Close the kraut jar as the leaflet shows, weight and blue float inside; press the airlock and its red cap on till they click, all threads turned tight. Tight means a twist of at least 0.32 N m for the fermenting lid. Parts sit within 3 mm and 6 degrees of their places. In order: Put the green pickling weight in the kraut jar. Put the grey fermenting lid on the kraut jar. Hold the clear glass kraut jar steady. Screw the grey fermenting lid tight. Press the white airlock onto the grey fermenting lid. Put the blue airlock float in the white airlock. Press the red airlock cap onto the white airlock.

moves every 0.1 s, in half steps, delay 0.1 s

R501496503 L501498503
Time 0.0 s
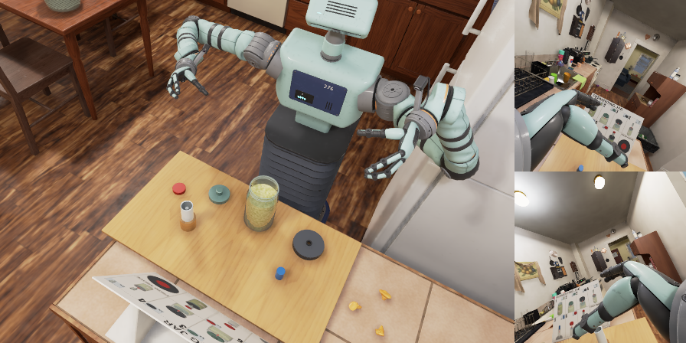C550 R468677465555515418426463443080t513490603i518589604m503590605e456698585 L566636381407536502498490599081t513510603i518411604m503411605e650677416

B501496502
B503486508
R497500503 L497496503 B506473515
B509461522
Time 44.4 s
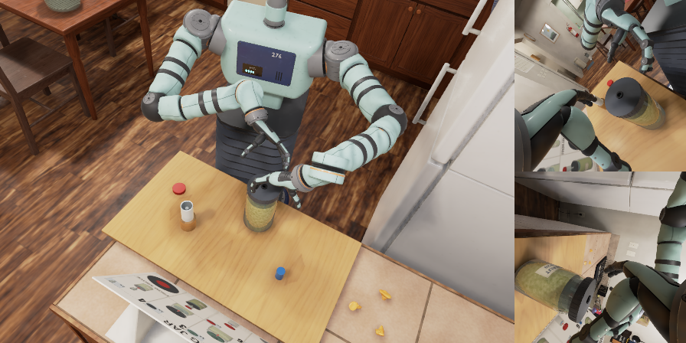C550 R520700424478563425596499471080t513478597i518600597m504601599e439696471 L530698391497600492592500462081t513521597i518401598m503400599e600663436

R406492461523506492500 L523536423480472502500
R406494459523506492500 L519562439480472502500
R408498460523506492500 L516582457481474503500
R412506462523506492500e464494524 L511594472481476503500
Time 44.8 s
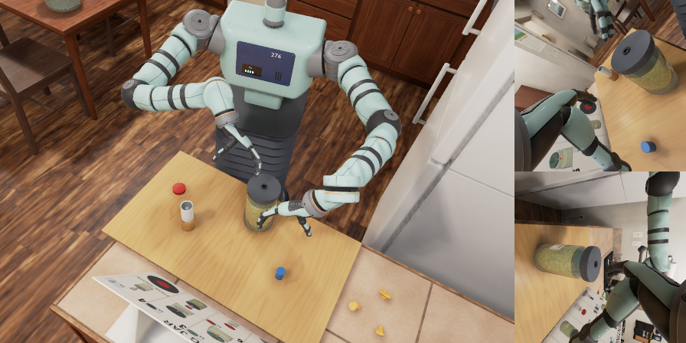C550 R500698415480577439594498467080t513478597i518600597m504601599e425690477 L535706372497598478598499482081t513521597i518401598m503400599e599668435

R416524463525508493500e476506521 L508594480481478503500
R421542465525508493500 L507584483484480502500
R431552469523506492500 L502564490488484502500
R443556476520506493500 L500542496493490501500
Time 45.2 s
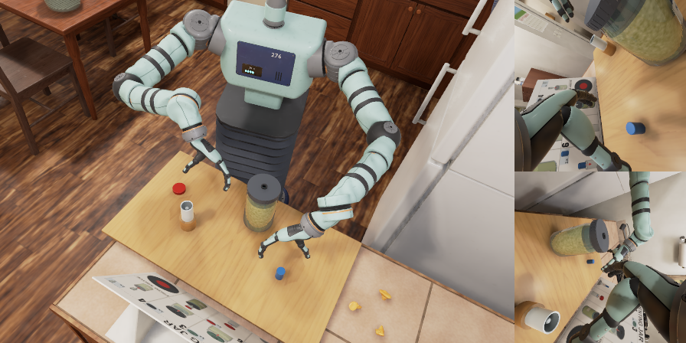C550 R481704407482588456592499462080t513478597i518600597m504601599e419690482 L538726366500594467600499499081t513521597i518401598m503400599e603679437

R459544485513504495500 L500520500
R473528491508502497500 L501504503497500501500
R488512497504502500500
hold
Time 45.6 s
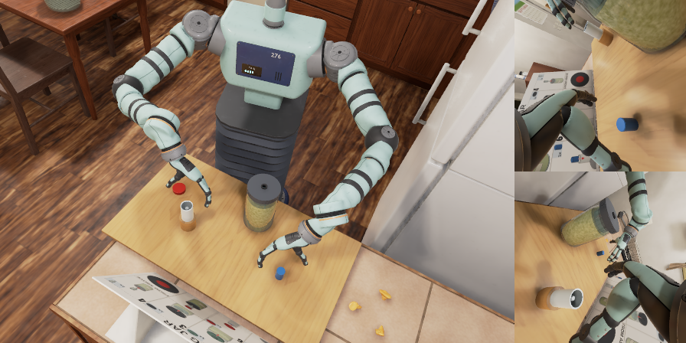C550 R471715403486593467591500459080t513478597i518600597m504601599e418693484 L538732364501593464600500504081t513521597i518401598m503400599e603683438

hold
R501508503t500502501i500497502m500496502
R499518502t500508504i500492505m500491505
R498520504t500511506i500488507m500487506
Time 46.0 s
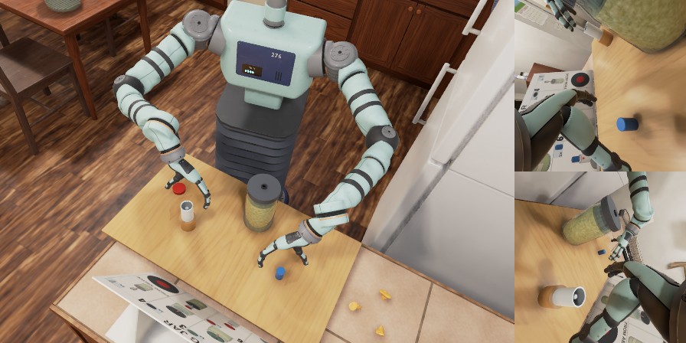C550 R471716402485593468591500459080t513479597i517600598m504600599e418694484 L538732365501593463600500504081t513521597i518401598m503400599e603683438

R500518504t500510505i500488506m500488504
R501516503i500487503m500488502
R499514502t500504502i500489502m500490501
R500514504t500508502i500490501m500487501
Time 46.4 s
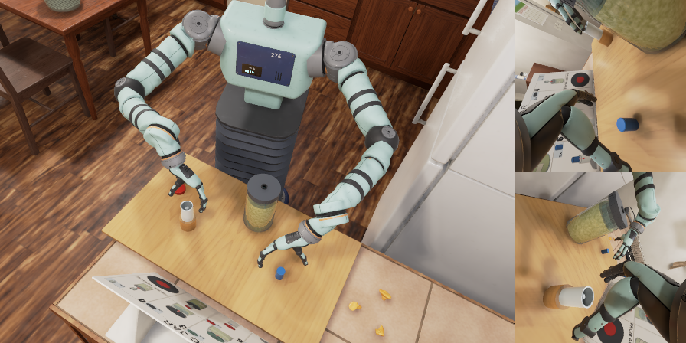C550 R471721403485593468591500459080t513489603i517586605m504586605e418696485 L538732365501593463600500504081t513521597i518401598m503400599e603683438

R500514504t500509501i500489500m500488500
R499512502t500508501i500490500m500490500
R499512502t500509500i500497500
R501514503t500508500m499500500
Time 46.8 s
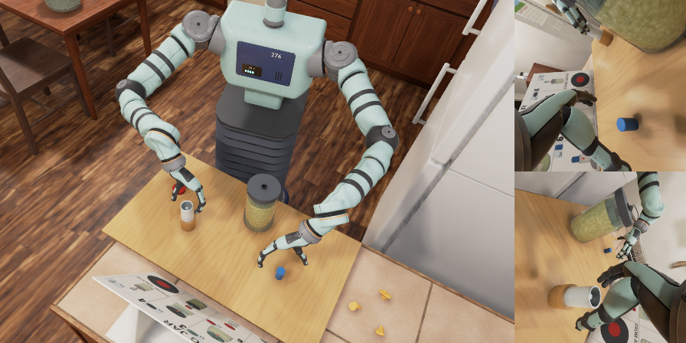C550 R471725403485593468591500459061t513498605i517572606m504572605e419699485 L538732365501593463600500504081t513521597i518401598m503400599e603683438

R501514503t500504501i500498500m500499500
Rt499500500i500499500
Rt500503500i500497500m500499500
Rt500501499
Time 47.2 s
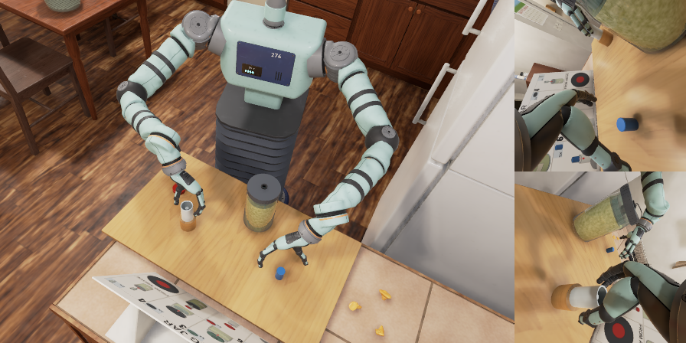C550 R471728403485593468591500459054t513504605i517571606m504570605e419700486 L538732365501593463600500504081t513521597i518401598m503400599e603683438

Rt500502500
Rt500503500
Ri500498500m500498500
Rt500503500i500497500m500495500
Rt500504500i500496500m500495500
Ri500495500m500495500
Rt500504500i500495500m500495500
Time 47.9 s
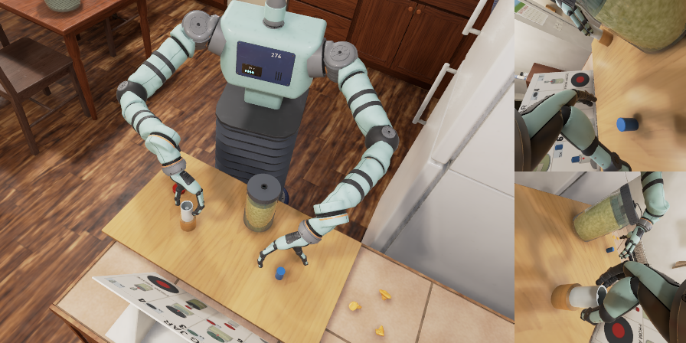C550 R471728403485593468591500459043t513510605i517566606m503565605e419700486 L538732365501593463600500504081t513521597i518401598m503400599e603683438

Rt500504500i500494500m500495500
Rt500504500i500493500m500495500
Rt500505500i500493500m500494500
Rt500505500i500493500m500494500
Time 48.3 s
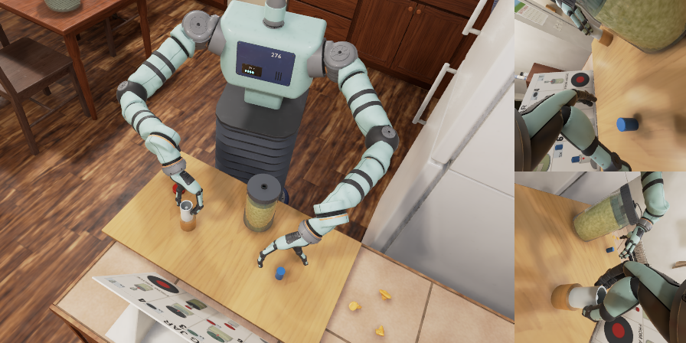C550 R471728403485593468591500459033t513514605i517559606m504560605e419700486 L538732365501593463600500504081t513521597i518401598m503400599e603683438

Rt500501500i500498500m500494500
Rt500505499i500496499m500499499
Rt500509498i500494498m500499498
Rt501514497i500492497m500498498
